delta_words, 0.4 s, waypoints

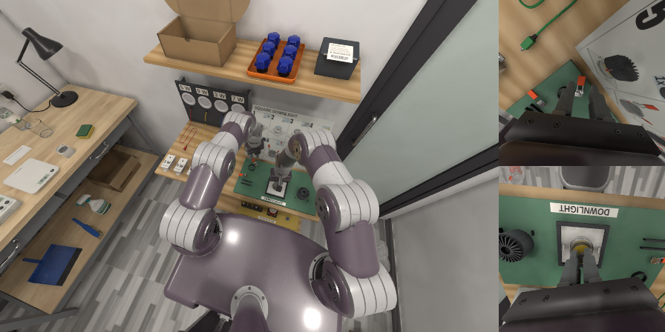R 146 845 398, 0 100 0, -100 0 4, 12. L 26 853 574, 0 100 0, 90 0 43, 29. Base. Camera 1763, 0 86 51, 100 0 0

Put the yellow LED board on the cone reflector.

R down 2 away 1 tipaway 0 close 12 L right 0 B500500500
